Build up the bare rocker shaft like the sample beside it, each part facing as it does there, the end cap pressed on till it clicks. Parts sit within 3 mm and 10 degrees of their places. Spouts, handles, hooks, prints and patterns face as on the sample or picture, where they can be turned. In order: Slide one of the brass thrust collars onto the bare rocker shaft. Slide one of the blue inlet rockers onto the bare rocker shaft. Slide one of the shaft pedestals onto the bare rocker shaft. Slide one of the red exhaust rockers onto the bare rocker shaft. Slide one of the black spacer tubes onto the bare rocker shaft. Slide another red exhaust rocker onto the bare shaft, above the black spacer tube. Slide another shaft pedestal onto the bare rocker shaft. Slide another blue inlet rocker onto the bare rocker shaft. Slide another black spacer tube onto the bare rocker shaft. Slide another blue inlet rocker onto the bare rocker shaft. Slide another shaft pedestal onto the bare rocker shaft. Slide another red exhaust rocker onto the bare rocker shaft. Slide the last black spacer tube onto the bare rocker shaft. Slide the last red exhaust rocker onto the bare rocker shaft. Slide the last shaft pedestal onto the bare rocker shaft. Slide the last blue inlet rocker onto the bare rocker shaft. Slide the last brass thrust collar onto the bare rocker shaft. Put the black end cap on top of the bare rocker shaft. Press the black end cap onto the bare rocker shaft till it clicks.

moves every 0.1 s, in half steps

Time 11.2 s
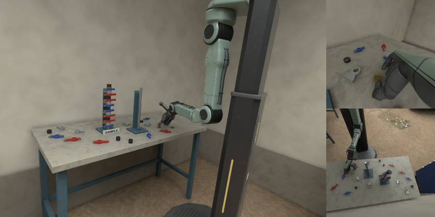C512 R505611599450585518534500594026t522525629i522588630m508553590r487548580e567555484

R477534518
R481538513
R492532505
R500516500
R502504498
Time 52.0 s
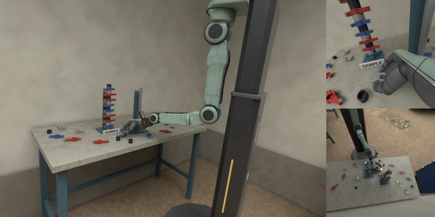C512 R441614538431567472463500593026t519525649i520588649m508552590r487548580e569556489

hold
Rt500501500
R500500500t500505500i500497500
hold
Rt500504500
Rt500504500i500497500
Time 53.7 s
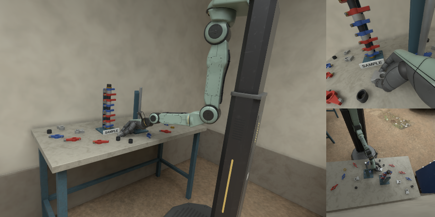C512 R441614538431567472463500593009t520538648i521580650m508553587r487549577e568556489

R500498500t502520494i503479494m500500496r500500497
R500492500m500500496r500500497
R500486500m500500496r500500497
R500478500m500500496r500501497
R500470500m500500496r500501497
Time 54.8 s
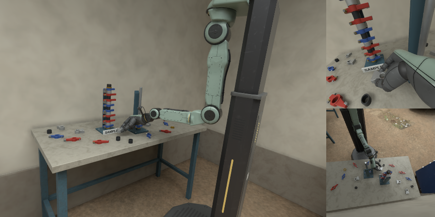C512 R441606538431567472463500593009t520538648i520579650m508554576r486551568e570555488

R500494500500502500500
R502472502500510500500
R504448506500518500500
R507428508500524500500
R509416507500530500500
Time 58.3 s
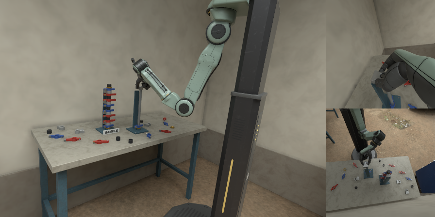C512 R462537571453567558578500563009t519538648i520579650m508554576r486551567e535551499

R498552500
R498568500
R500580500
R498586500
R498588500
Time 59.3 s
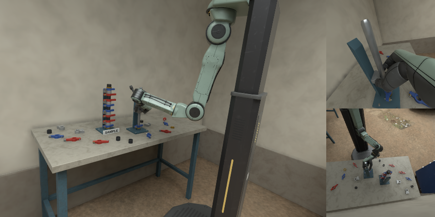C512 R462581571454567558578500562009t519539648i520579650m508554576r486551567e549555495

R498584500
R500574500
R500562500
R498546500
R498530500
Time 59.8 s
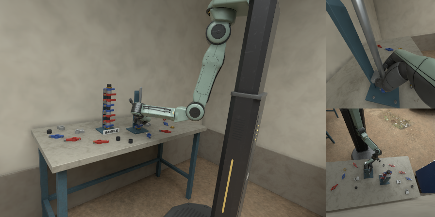C512 R462601571453567558578500562009t519539648i520579650m508554576r486551567e549555495

R498514500
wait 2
Rt502510497i502489497
Rt500499500i500499500
Ri500501500
Rt500499500
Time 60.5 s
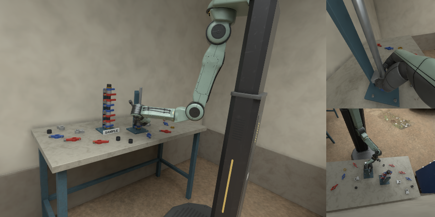C512 R462602571453567558578500563011t519538648i520581650m508554576r486551567e549555495

R500500500t500499500
Rt500499500i500500499
R500500500t500494500i499504500m500500501r500500501
Rt500487500i499509500m500499506r500498506
Rt500489500m500499507
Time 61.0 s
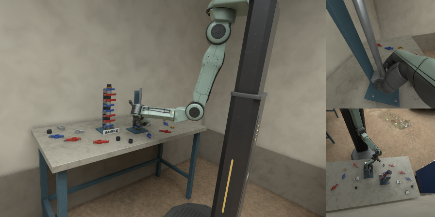C512 R462602571453567558578500563023t519528648i519588650m508554579r487550571e549555496

Ri500504500m500500507r500499506
Ri500499500m500500507r500499507
Ri500497500m500499506r500499506
R500488500
R502468498
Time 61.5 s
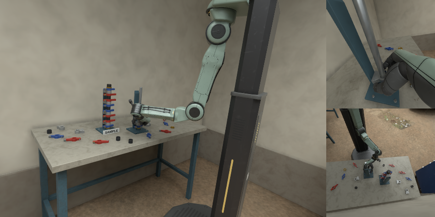C512 R462601571453567558578500563027t519524648i519588650m508552588r487548579e549555495

R507456489m500500501r500500501
R519452479
R524452474500498500500t500495500i500505500
R524454476500492500500t500492500i500508500
R523444482500484500500t500489500i500511500
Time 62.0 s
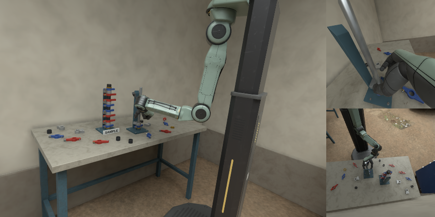C512 R467587565451568555575501566035t519519648i519594650m508552589r487548580e556555493

R521426488500474498500t500489500i500511500
R520414495500468498500t500489500i500511500
R516408501500464498500t500489500i500511500
R514406505498464498500t500489500i500511500
R513406507498464496500t500490500i500509500
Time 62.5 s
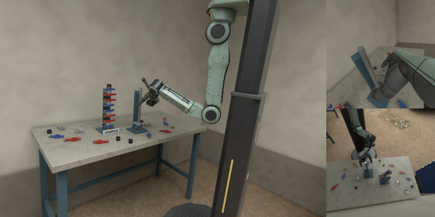C512 R471562563438570536550501586062t519501648i519612650m508552589r487548580e570555490

R511410507500462496500
R509414507500462498500
R511420509500464498500
R513432511500464498500
R515446513502464496500
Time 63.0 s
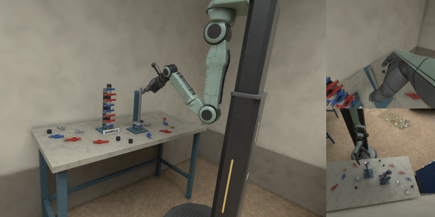C512 R474541565432572511517501599068t519497648i519615650m508552589r487548580e568556489

R517460513502464496500
R519472513500464496500
R523484514500462496500
R525496516500462498500
R525510516500464498500
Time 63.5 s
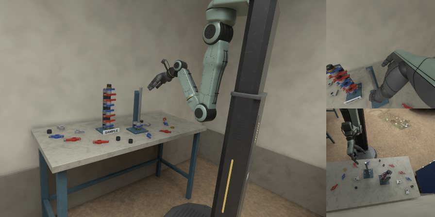C512 R481536568434574487481500598068t519497648i519615650m508552589r487548580e562556494

R527522516502464496500
R531532518502462496500
R533544518502462496500
R533554520502464496500
R536564522502464498500
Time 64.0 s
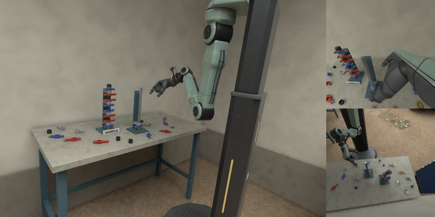C512 R490548572445577467448500585068t519497648i519615650m508552589r487548580e561555499

R538572521502464498500
R540578521502464496500
R539580519504464496500
R538578521504464496500
R538578521504464496500
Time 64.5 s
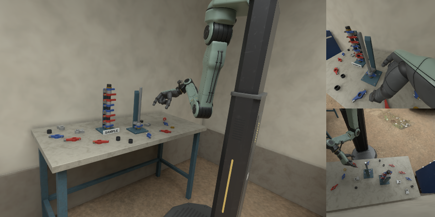C512 R502570577462579452421500562068t519497648i519615650m508552589r487548580e561555507

R538578521504462496500
R537580519504462498500
R535580520506464498500
R535582518506466498500
R531578516504468498500
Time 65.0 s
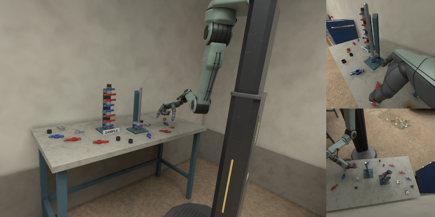C512 R513593581481581444405499531068t519497648i519615650m508552589r487548580e561551521

R523570512504474498500
R513556509504482498500
R504540504504490498500
R498526500
R498516498502498498500
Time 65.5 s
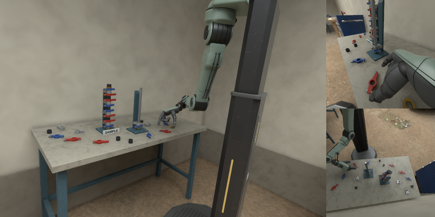C512 R515605583489582443402500519068t519497648i519615650m508552589r487548580e560549529

R498508500
hold
hold
hold
R497510484500502500500
R496522470
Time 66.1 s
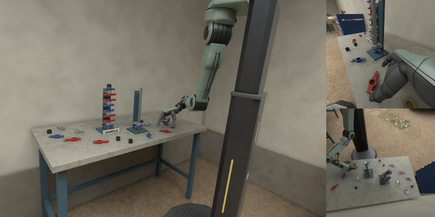C512 R515606583489582444402500519068t519497648i519615650m508552589r487548580e560549528

R496530468500502500500
R496532476
R499528488500502500500
R500520498
R500512500
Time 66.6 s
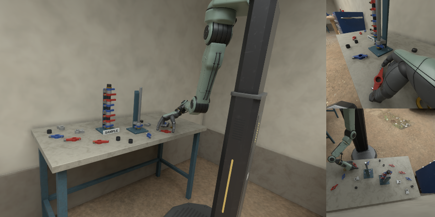C512 R514614577488582444402500521068t519497648i519615650m508552589r487548580e560551524

hold
Rt500500501
Rt500506500i500496500
Rt500507500i500495500
Rt499505500i500495500
Rt499505500i500494500
Rt499506500i500494500
Ri500494500
Rt499505501
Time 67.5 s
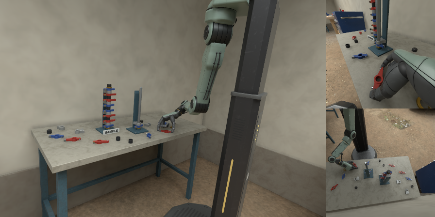C512 R514614577488582444402500521059t520502648i520609650m508552589r487548580e560551524

Rt499513501i500487501m500500497r500500497
Rt500521501i501480501m500500496r500500496
Rt500522500i502479501
R500498500i502479500m500500496r500500496
R500492500m500500496
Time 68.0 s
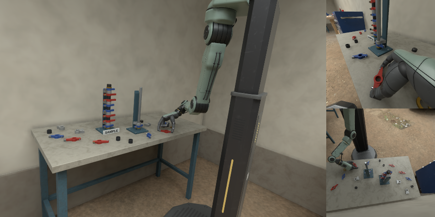C512 R514614577488582444402500521057t520504649i520608650m508553584r487548574e560551524

R500482500m500500496r500500497
R500472500m500500496r500501497
R500470500
R500474500m500500496r500501497
R500482500
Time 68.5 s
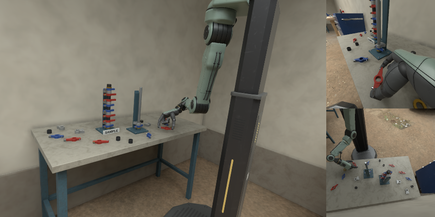C512 R514608577488582444402500521057t519504649i520608650m508553579r487549571e560551522

Rt502521500i501479500m500501497r500501497
hold
hold
R490478499500510500500r500501499
R480456497500520500500
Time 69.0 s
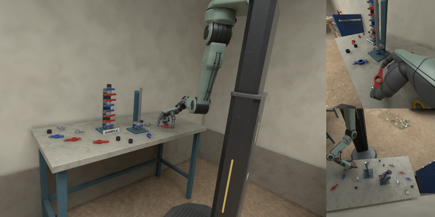C512 R513603577485582445403500526057t520504649i519607650m508554576r486551567e560552521

R472438496500528500500
R466428494500534502500
R463422493500536502500
R463420493498536500500
R464420495498536500500
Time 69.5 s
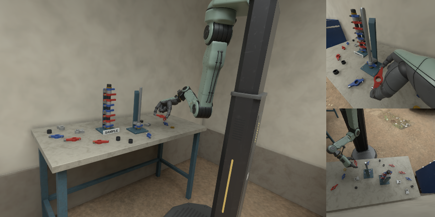C512 R502583576469582452417500556057t520504649i519607650m508554576r486551567e561554507

R464420495498536502500
R463420493500536502500
R463420493500536500500
R461420493498536502500
R461420493498538502500
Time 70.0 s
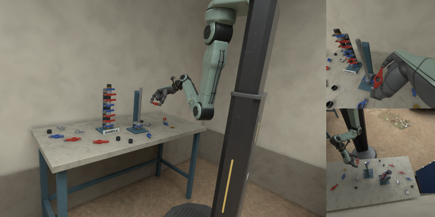C512 R491560575454582466441500581057t520504649i519607650m508554576r486551567e561555499

R461420493500538500500
R461422493500536500500
R459422493500536502500
R457424493500536502500t503521500
R455428493500536500500
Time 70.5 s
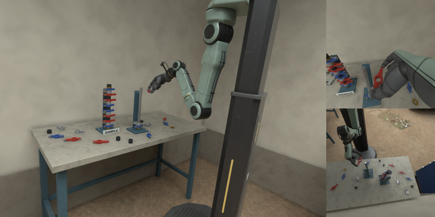C512 R481541574445582483470500595057t520504649i519607650m508554576r486551567e557555502

R455432493498536500500
R457442493498532502500
R459456493500526500500
R463476493500522500500
R468494494500522500500
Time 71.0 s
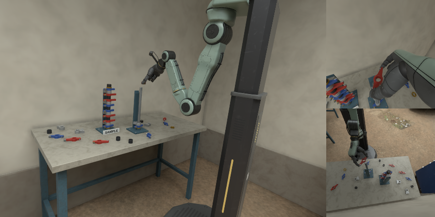C512 R468527573442582501501500600057t521504649i519607650m508554576r486551567e544552509

R476506496500520500500
R486510497500520500500
R494512498500516500500
R498510498500510500500
R500506498500506500500t500521499
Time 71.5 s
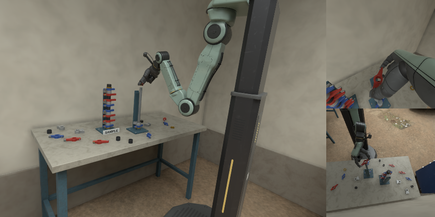C512 R465530572443582509516500599057t521504649i519607650m508554576r486551567e541552507

R500504500500504500500
R500502500500502500500
hold
hold
R502506500500498500500
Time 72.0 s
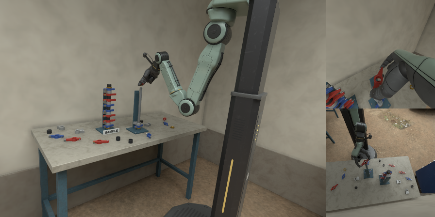C512 R465530572443582510518500598057t520504649i519607650m508554576r486551567e541552506

R502512500500494500500
R502518500
R502522500
R500522500
R500524500
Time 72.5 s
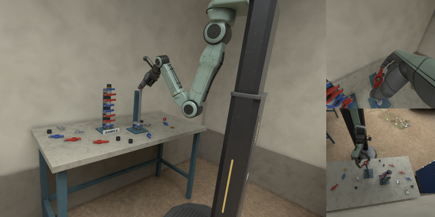C512 R465536572443582509515500599057t520504649i519607650m508554576r486551567e546553504

R500530500500504500500
R502542498500510500500
R502562496500518500500
R502576496500524500500
R502582496502528500500
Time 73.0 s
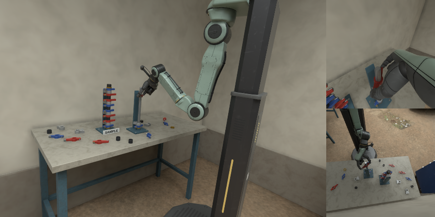C512 R466552572445582517530500595057t520504649i519607650m508554576r486551567e553555498

R502582496502528500500
R500580494500530500500
R500578494500530500500
R500576496500530500500
R502578496498530500500
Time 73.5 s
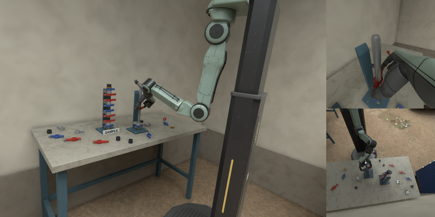C512 R466575572452582533556500583057t520504649i519607650m508554576r486551567e556555495

R500582494498530500500
R500582494500528500500
R500574496500522500500
R500562498498518500500
R500542498
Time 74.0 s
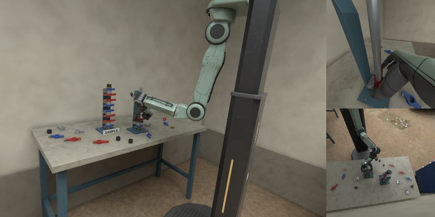C512 R466595571460582542573500569057t520504649i519608650m508554576r486551567e551555496

R502528498
R502514500500500500500
R500504500
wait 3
Rt501512500i501488500
Rt500502500i500498500
Rt500499500i500501500
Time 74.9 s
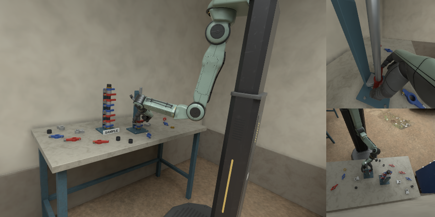C512 R466598571460582542573500568059t521503648i520609650m508554576r486551567e551555496

hold
Rt500499500i500500501
Ri500501500
Rt500496500i500503500
Rt499495500i500505500m500499506r500498505
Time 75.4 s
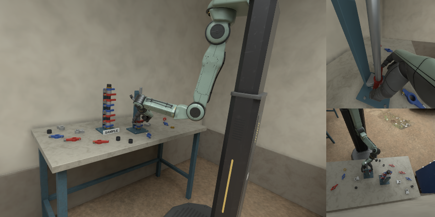C512 R466598571460582542573500568062t520501648i520611650m508554576r486551567e551555496

Ri500504500m500498508r500499506
Ri500501500m500499510r500499506
R506498494m500500507r500499507
R519492481m500501505r500499506
R527488462500496500500t500504500i500499499m499501503r500499505
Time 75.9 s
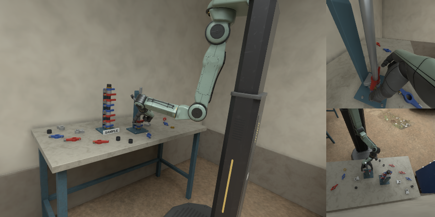C512 R469597568460582542573500569067t520497648i520614650m508552588r487549578e553555495

R530490442498490498500t500508500i500496499
R527492424498482498500t500510500i500493500m500500501
R516496411498472498500t500511500i500491500
R507500403498464496500t500511500i500489500
R497502406498462496500t500511500i500489500
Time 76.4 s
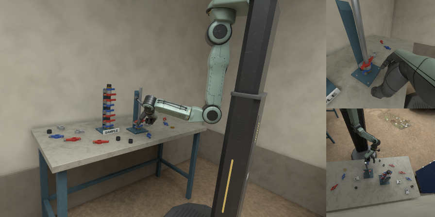C512 R473595547455583532557500582048t520511649i520603650m508553589r487548580e570555491

R490504411498462496500t500511500i500489500
R484508413496462496500t500510500i500489500
R484510417496462496500t500509500i500489500
R484512421498462496500t500499500i500499500
R483514429498466496500t500505499i501494499m500500499r500500499
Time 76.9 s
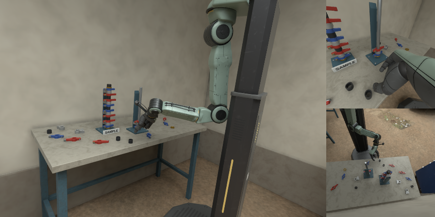C512 R469598521450586512522499597029t520523649i520589650m508553589r487548580e579554494

R484518443498472498500t500499500i500498500m500500501r500500501
R489522461498478498500t500503500i500496500r500500501
R493524480498486498500t500503501m500500501
R496522494t500506499i500495499m500500499r500500498
R496516502t499500500i500501500m499500500r500500499
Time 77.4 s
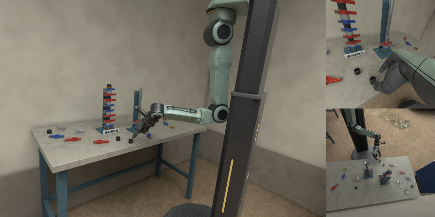C512 R467603513450587505509500600021t520528649i520584649m508552590r487548580e581554495

R498510502t500501500i500501500
Rt500507499i500495499m500500498r500500499
R500500500500498500500t500501500i499500500m501500500r500500501
Rt500504500i500496500m500500499r500500499
Rt500496501i500503501m500500501r500500501
